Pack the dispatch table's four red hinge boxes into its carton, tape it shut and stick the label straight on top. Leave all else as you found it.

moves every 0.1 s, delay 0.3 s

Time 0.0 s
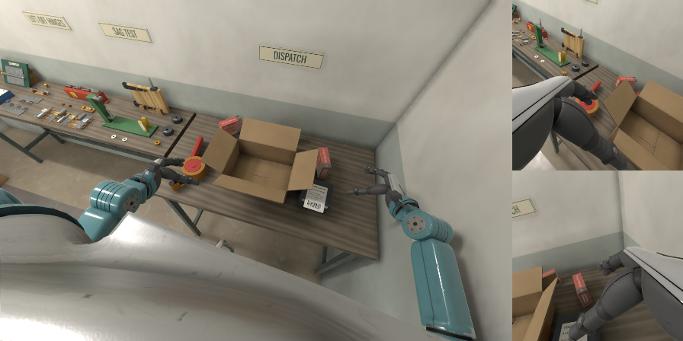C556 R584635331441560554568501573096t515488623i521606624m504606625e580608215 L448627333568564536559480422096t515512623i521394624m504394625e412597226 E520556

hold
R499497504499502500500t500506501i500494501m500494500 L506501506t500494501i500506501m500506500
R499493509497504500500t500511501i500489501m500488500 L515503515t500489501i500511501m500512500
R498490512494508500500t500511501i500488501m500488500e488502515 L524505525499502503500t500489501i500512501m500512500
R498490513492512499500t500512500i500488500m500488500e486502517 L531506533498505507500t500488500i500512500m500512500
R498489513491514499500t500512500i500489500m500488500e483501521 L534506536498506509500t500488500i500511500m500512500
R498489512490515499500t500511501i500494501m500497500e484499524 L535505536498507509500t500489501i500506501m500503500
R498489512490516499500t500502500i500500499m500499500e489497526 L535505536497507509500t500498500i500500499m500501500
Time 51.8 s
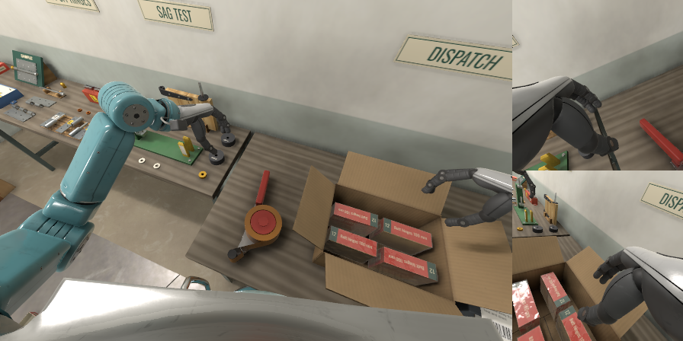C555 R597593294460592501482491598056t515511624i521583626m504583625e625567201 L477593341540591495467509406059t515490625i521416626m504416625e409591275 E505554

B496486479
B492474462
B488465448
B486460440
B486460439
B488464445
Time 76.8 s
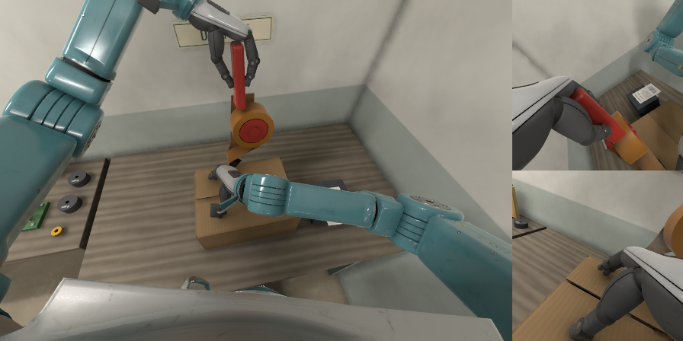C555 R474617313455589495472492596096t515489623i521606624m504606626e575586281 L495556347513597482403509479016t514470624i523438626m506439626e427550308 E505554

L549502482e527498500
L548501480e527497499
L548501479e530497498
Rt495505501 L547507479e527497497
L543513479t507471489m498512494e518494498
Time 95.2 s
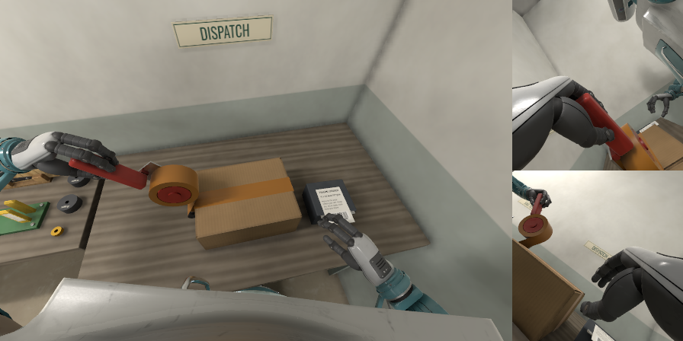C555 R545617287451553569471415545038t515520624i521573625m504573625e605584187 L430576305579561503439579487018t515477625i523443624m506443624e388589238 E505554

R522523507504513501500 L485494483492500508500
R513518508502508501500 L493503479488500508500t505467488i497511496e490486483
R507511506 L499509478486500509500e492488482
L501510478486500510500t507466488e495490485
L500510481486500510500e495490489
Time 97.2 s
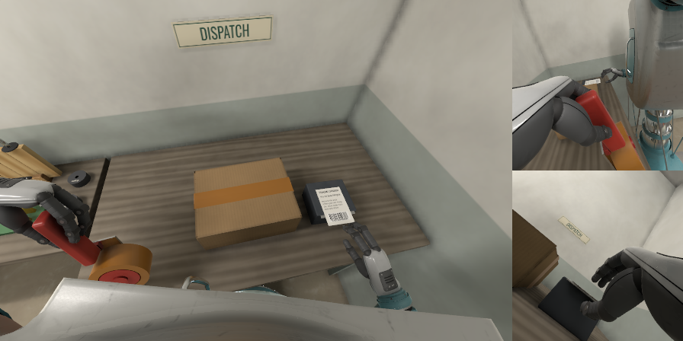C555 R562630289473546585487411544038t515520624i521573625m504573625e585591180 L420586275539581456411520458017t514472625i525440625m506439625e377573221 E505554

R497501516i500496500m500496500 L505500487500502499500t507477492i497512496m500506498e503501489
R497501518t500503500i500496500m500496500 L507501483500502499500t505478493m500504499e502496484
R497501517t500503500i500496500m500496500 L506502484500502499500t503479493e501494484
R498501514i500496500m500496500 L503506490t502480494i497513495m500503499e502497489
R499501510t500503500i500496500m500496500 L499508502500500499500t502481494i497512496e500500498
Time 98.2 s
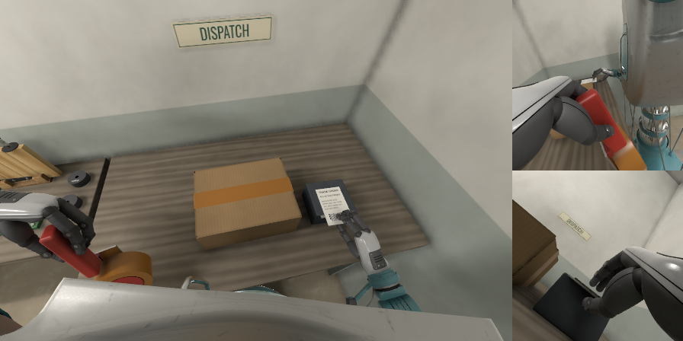C555 R560631299473545585487411544021t515527624i521563625m504564625e585597188 L421589271538582457411520460017t518472625i524438626m506440625e378571216 E505554

Rt500504500i500495500m500496500 L487526537506495505500t494481494
Rt500504500i500495500m500496500 L488531534506495505500i499510497
Ri500495500m500496500 L489534532506495505500e503508516
Rt499504500i500500499m500496500 L490535529506495506500m500505498e504509516
Rt499504500i500501499m500495500 L492537527505496507500
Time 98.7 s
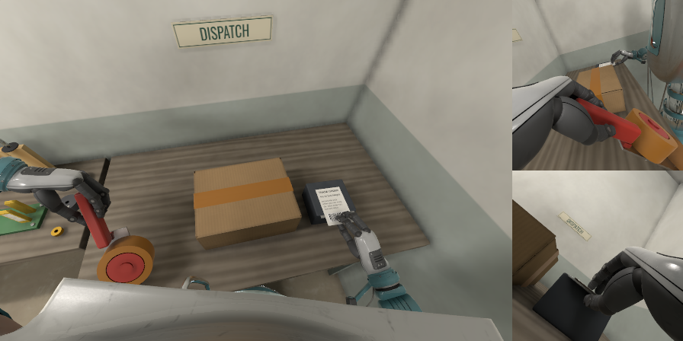C555 R560631299473546585487411544009t516533624i521555626m504557625e585597188 L413601293533588466413514452018t519472625i524439626m506439626e373568229 E505554

Rt500504500m499500500 L493539524504496507500
Rt500504500 L494540521504497507500t498484495m499507497
Rt500505500i500501500m500500499 L495541517504498507500
Rt500501499i500499500m500497499 L497538513503498507500
Rt501506497i500495498m501495498 L498532509503498506500
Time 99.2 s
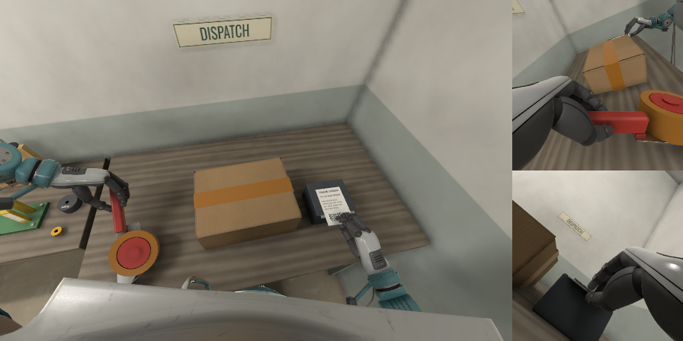C555 R560631299473546585487411544002t515537624i521555625m504554626e585596187 L408621308525594475416508446018t517471624i525438626m507437627e375572239 E505554

Rt501512495i500492497m501493497 L499525506502499504500
Rt502514495i500492497 L500516503501500503500t502484496i498509497m500509496
Rm500493497 L501509501501500502500
Rt501512496 L500505500t505483496
L500503500
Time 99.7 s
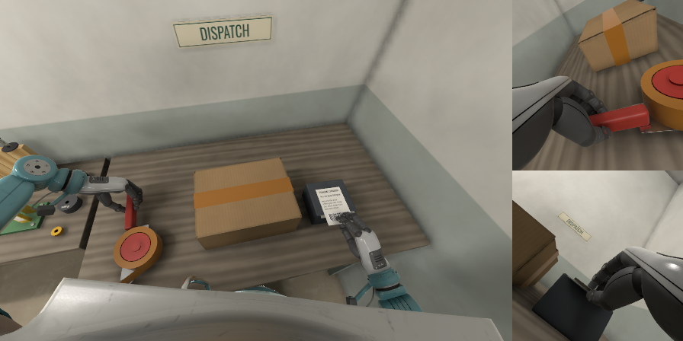C555 R560630299473545585487411543000t515540623i521554624m504554625e585597188 L406638313516596479417501444017t513471624i524441625m506436627e380579244 E505554

L500503501501499501500
hold
Ri499492497 L500502500
Lt506482495i499507498m499509496
hold
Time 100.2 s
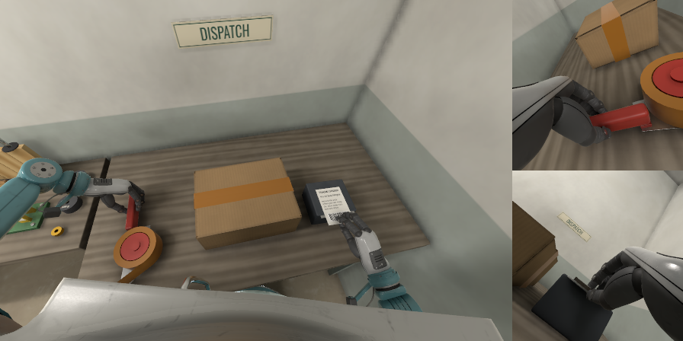C555 R560630299473545585487411543000t515541623i522553625m504554625e585597188 L406641314514597480417500444018t513472625i524442625m506436627e381580244 E505554

hold
L500500500
hold
hold
hold
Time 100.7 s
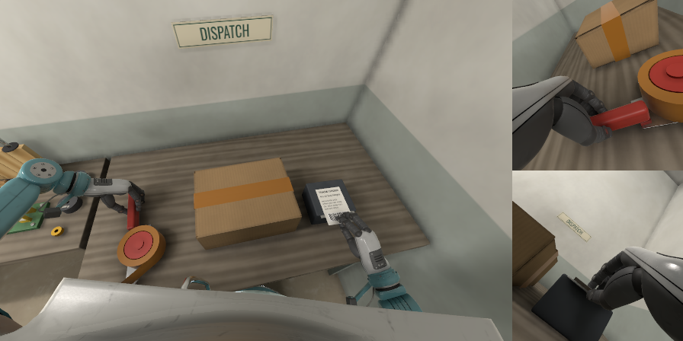C555 R560630299473545585487411543000t515541623i521553625m504554625e585597188 L406641314514597480417500444018t514472625i525442625m506437626e381580244 E505554

R501498492t501514494i499491496m501492496 Lt504487497i498505498m500506498
R502492484500499500500t502515494i499490496m501491496 Lt501496499i500501499m500502499
R503479483500494499500t502516493i499488495m501491496 Lt500501500i500499500m500499500
R504465491500489499500 Lt500501500i500499500m500499500
R503455499499485500500 Lt500502500i500498500m500498500
R502450502499482500500 Lt500502500i500498500m500497500
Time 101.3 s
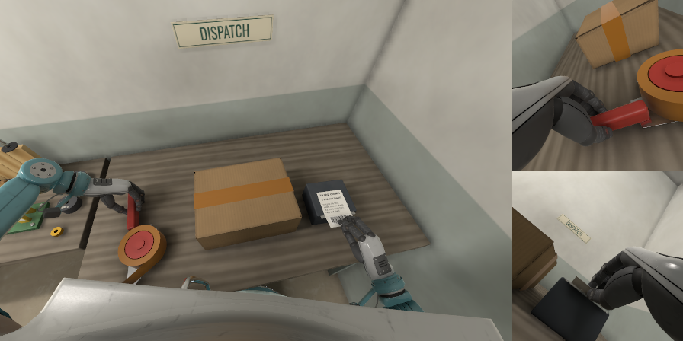C555 R561628295472545585486411543000t516542623i521553624m504552625e586594185 L406641314514597480417500444019t514472625i525441625m506436627e381580244 E505554

R499452503500481500500 Lt500506499i500492500m500494499
R495457504501481500500 L500498500t501509499i500487500m500490499
R488468506500481500500 L501488500t501506500m500493499
R481479509500481500500 L504476500t501502500i499493500
R475489510500481500500 L514468497
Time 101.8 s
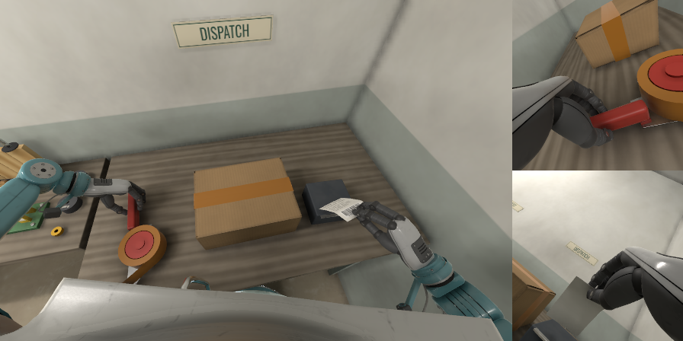C555 R560604295448546572473411537000t516542623i522552624m505552625e611579188 L406641314514597480417500444029t514477624i525435625m506431626e381580244 E505554

R471496511500481500500 L526466494500501500500
R469499511500482499500 L536471492499502500500
R469500511500482499500 L542479491497504500500
R468500512500481499500 L545482492496505499500
R467500512500481499500 L546481493496506499500
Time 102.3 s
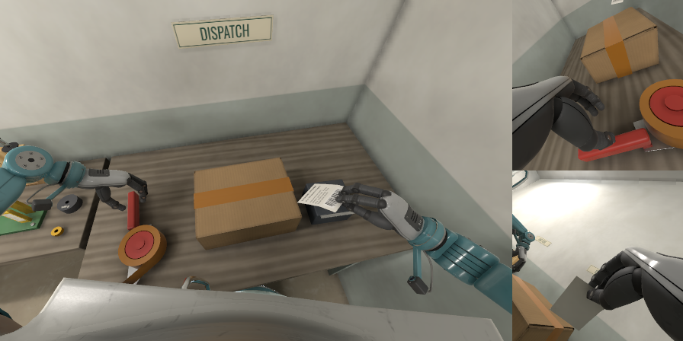C555 R547596299427547549461412526000t516542623i522552624m505552625e626573210 L414627312513597480417500444040t515481624i524426625m506426625e377575241 E505554

R467499512500481499500 L545481493496507499500
R468499512500481499500 L545480494495507499500
R467499512500481499500 L545481494495507499500
R467499513499481500500 L546482493495507499500
R467498513499481500500 L545484492495507499500
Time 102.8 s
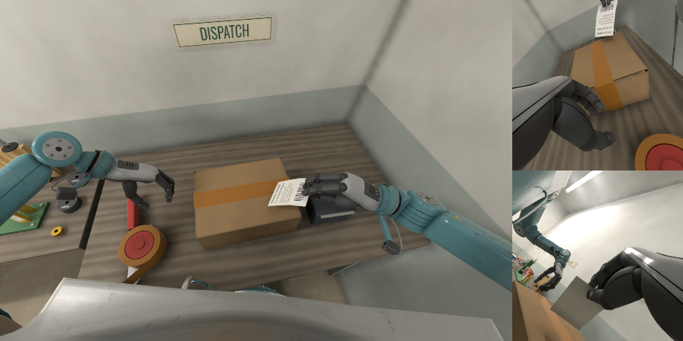C555 R531596303416548524454412512000t516542623i522552624m505552625e623579235 L435617308511596473412496453040t515481624i524426625m506426625e379576248 E505554

R467498512500482499500 L542485492496507499500
R466499512500482499500 L533488494497505500500
R467501512500482499500 L522491496497503500500
R473509512500483499500 L511496498
R482519510500486499500
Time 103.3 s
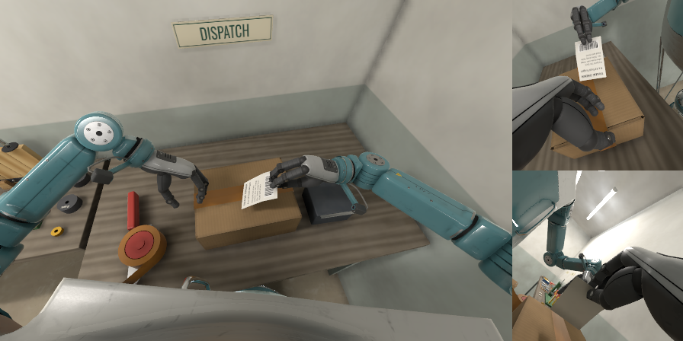C555 R511595309413549490451413494000t516542623i522552624m505552625e608584261 L461607303506593463406493466040t515481624i524426625m506426625e389582263 E505554

R496528507500492500500
R507533504
R509532502
R506526501
R504520501
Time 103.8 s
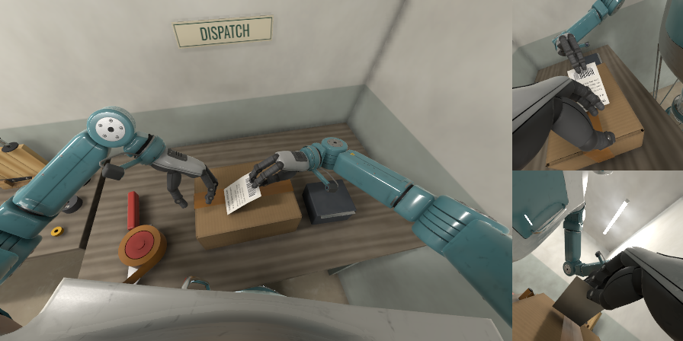C555 R502604313418549469454413483000t516542623i522552624m505552625e588584278 L465606303506592461406492468040t515481624i524426625m506426625e393584267 E505554

R503515501
R502508500
hold
R500500500
hold
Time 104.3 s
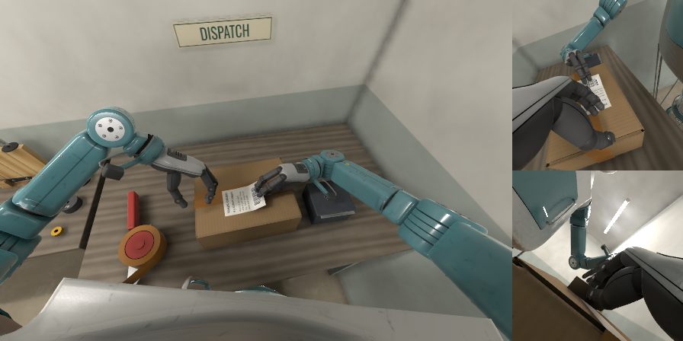C555 R505615313418549470454413483000t516542623i522552624m505552625e582587278 L465606303506592461406492468040t515481624i524426625m506426625e393584267 E505554

hold
hold
L500499500
hold
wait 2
L510505501
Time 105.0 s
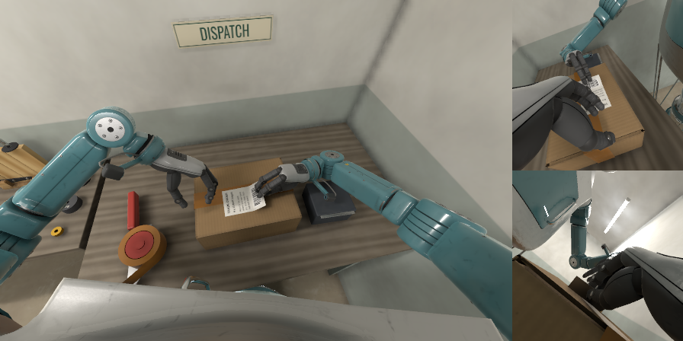C555 R505616313418549470454413483000t516542623i522552624m505552625e582587278 L465606303506592461406492468040t515481624i524426625m506426625e393584267 E505554

L521511503
L527515505
L528517505
L519517503
L508515501
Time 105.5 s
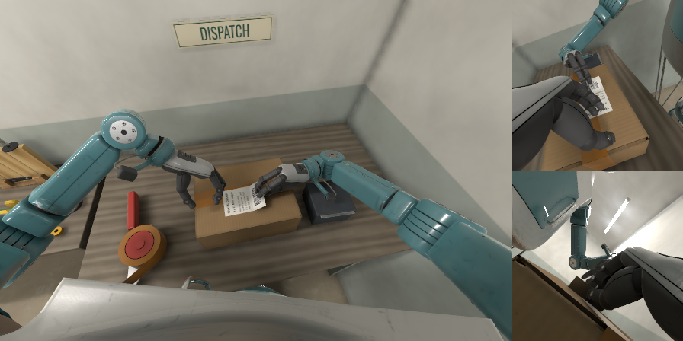C555 R505616314418549470454413483000t516542623i522552624m505552625e582587278 L471608304506592461406492468040t515481624i524426625m506426625e396586269 E505554

Rt502515494i498488495 L502513500
L500510500
L500506500
hold
hold
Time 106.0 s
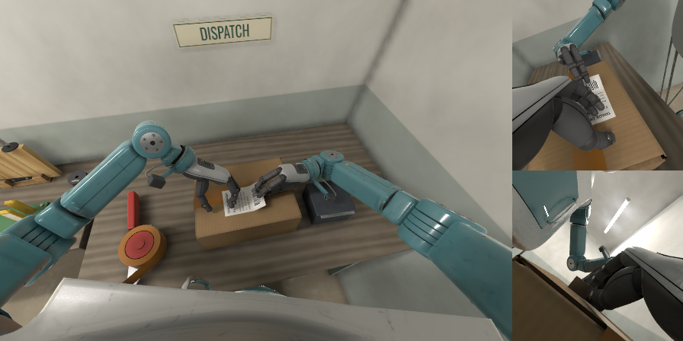C555 R505616314418549470454413483000t516542623i522552624m505552625e582587278 L478616305506592461406492468040t515481624i524426625m506426625e402590271 E505554

Rt502512496i499491496m500495498 Lm499498502
Rt501504499i500497499m500498499 Lm499497502
Rt500499500i500501500m500501500
Rt500499500i500502500m500502500 Lm499496502
Rt500498500i500502500m500502500
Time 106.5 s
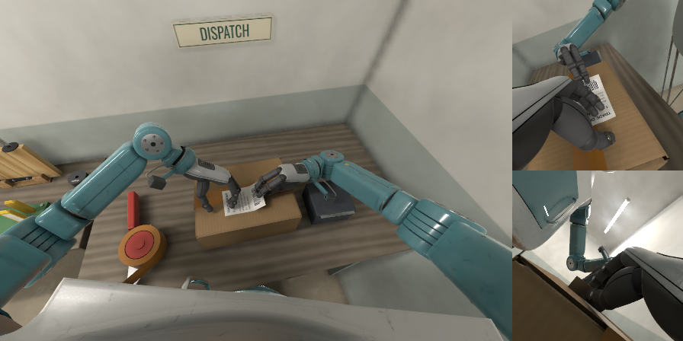C555 R505616314418549470454413483000t516541624i521552624m505551625e582587278 L478617305507592461406493468039t515481624i524426625m507428624e402590270 E505554

Rt500498500i500503500m500503500 Lm499495502
Rt500494500i500505500m500507500
Rt500493500i500506500m500507500
Rt500492500i500505501
Rt500493500 Lm499494503
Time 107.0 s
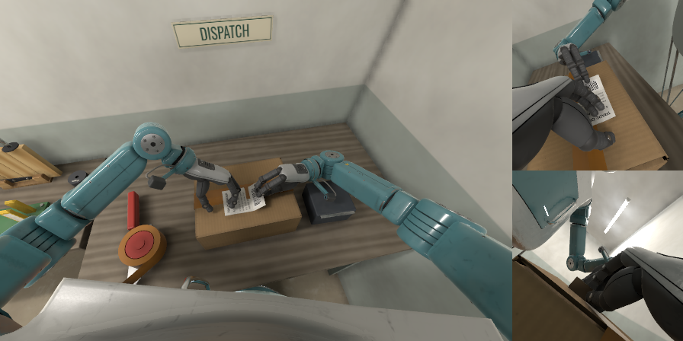C555 R505616314418549470454413483002t515538624i521555625m505554625e582587278 L478617305507592461406493468039t515481624i524426625m506427624e402590270 E505554

R502500501
R509499503t500493501m499501500
R518497505500501500500
R528493507500505500500t501494502 Lm499494502
R535490509500509502500 L500503500m499495502
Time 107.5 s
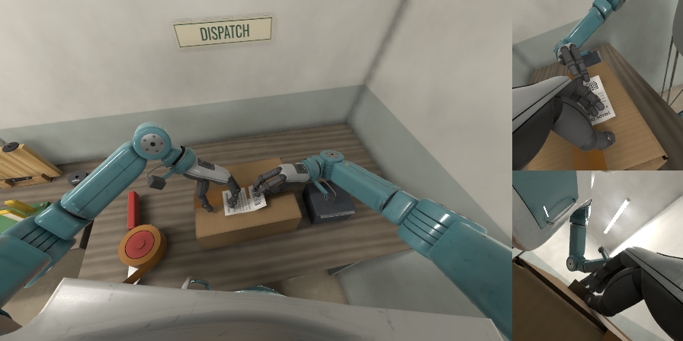C555 R505616314418549470454413483013t515533623i521561626m505561625e582587278 L478616305507592461406494468040t515481624i524426625m506427625e402590270 E505554

R527489506500513504500t500502500 L500496500
R520488505499516505500t500505500 L503489501
R519487504499517505500t500505499 L515489503m500498500
R521487504500518505500 L525494505m501503498
R520488504500518506500 L522503504m501504498
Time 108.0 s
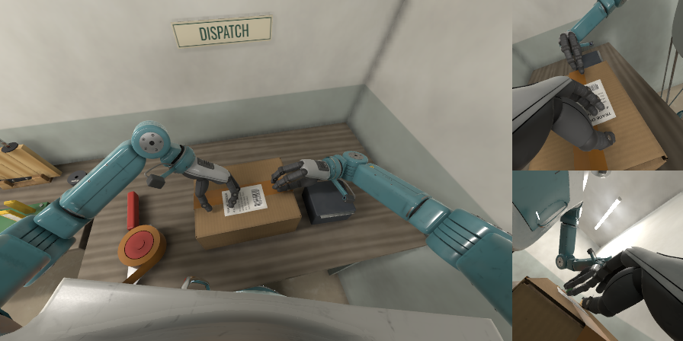C555 R517611317413546483455411490018t515528625i521561626m504561625e593586272 L478615305506592461406493468042t515481624i524426625m506422627e402590270 E505554

R518489503500516506500 L512509503
R515490503500514505500 L504511501m500502500
R513492503500512504500 L501510500
R510494502500509503500 Lm500501500
R506497501500506502500
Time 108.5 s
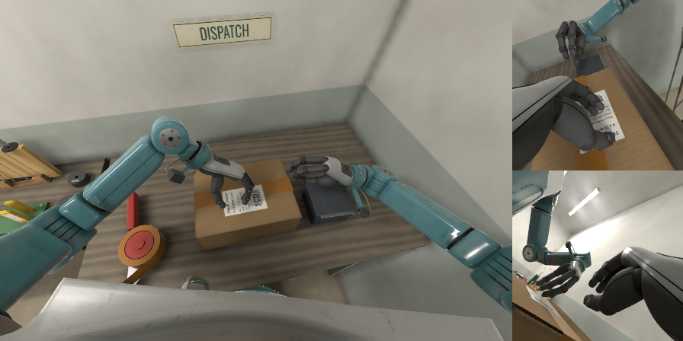C555 R527605320408538508462408502014t516532624i521561626m504561625e606588257 L487615307506592461406492468041t515481624i524426625m506424625e409591275 E505554

R502499501 L500496500
R501500501500501500500 L503488501
L515488503
R500500500 L525494505
L522503505
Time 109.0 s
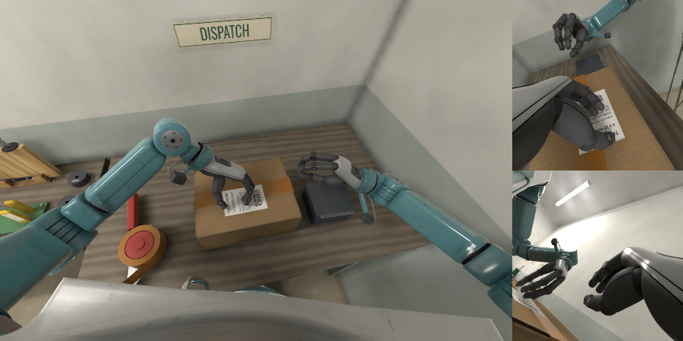C555 R531602321409534522467406508014t516532624i521561626m504561625e610589250 L487615307506592461406492468040t515481624i524426625m507426625e410592275 E505554

L512509503
L504512501
L501510500
L501506500
hold
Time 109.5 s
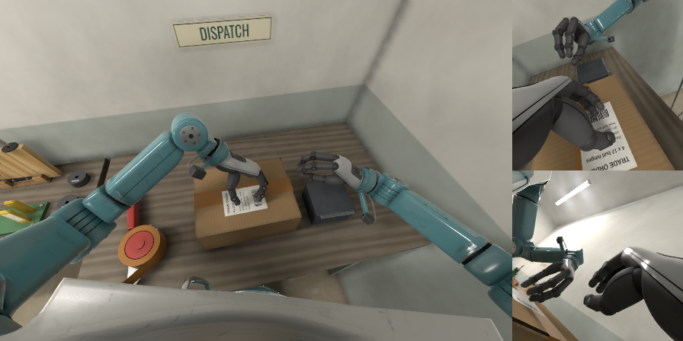C555 R531602321409534522467406508014t516532624i521561626m504561625e610588250 L496615309506592461406492468040t515481624i524426625m506426625e417592280 E505554

Lm500497501
hold
Lm499496502
hold
L498501499m499495502
L498490500
L496477500500500500500m499495502e501496505
L486470499502498499500m500499500
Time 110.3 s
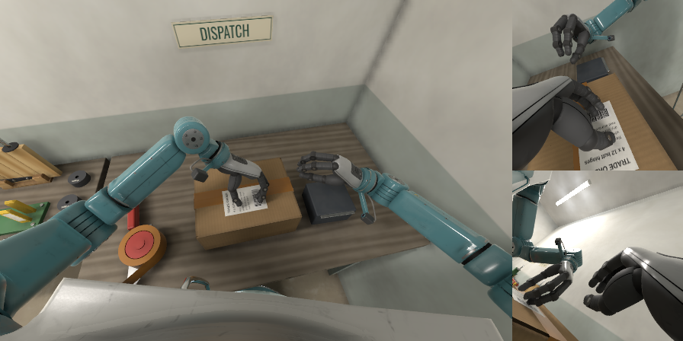C555 R531602321409534522467406508014t516532624i521561626m504561625e610589250 L497617309507592461406493468039t515481624i524426625m507428624e417593279 E505554

L472470498504496498500m500502499
L459477497505494498500m501503499
L454484497505493497500
L455487497505493497500
L458489497505494497500
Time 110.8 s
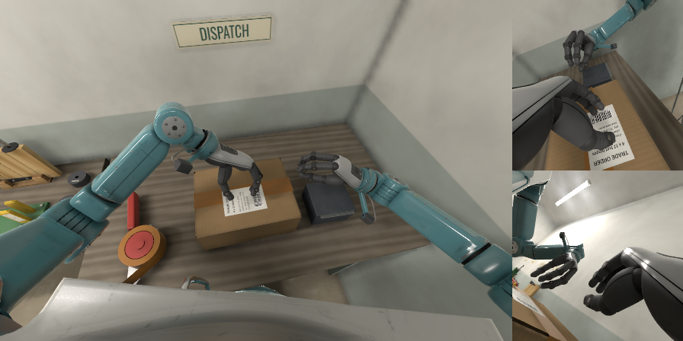C555 R531602321409534522467406508014t516532624i521561626m504561625e610589250 L490606309509593464407495465041t515481624i524426625m506424626e412590279 E505554

L468492498504496498500
L480495499502497499500
L491498499
hold
L500500500
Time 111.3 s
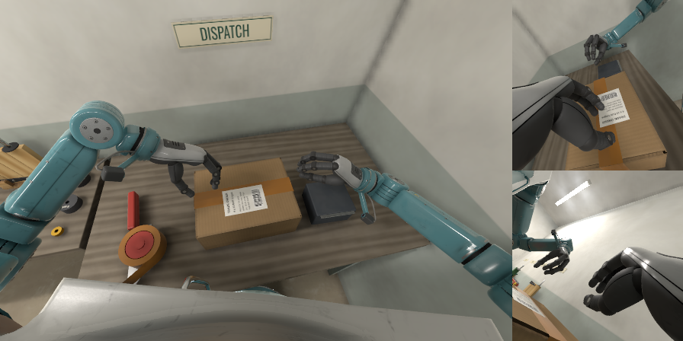C555 R531602321409534522467406508014t516532624i521561626m504561625e610589250 L468599308517595475411504454040t515481624i524426625m507426625e392585265 E505554

hold
hold
hold
L500500500501500500500
hold
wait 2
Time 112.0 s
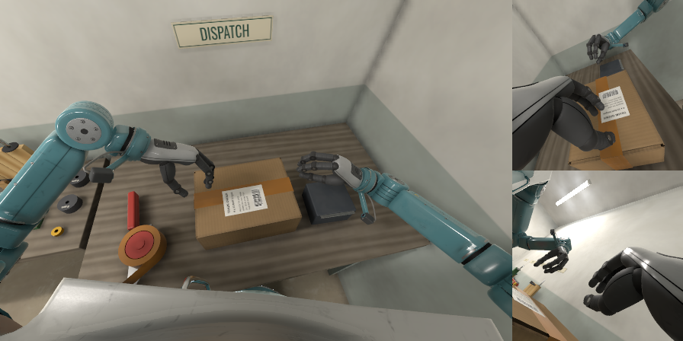C555 R531602321409534522467406508014t516532624i521561626m504561625e610589250 L466598307518595476412505453040t515481624i524426625m507426625e390584263 E505554

hold
hold
hold
hold
hold
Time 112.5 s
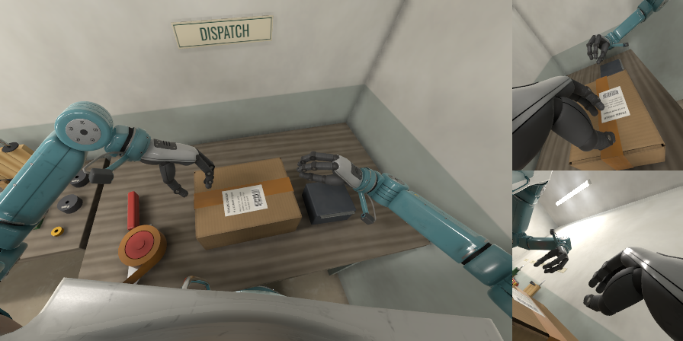C555 R531602321409534522467406508014t516532624i521561626m504561625e610589250 L466598307518595476412505453040t515481624i524426625m507426625e390584263 E505554

hold
hold
hold
hold
hold
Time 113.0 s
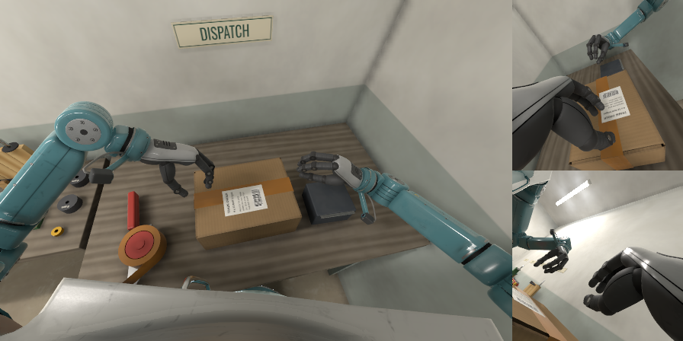C555 R531602321409534522467406508014t516532624i521561626m504561625e610589250 L466598307518595476412505453040t515481624i524426625m507426625e390584263 E505554

done
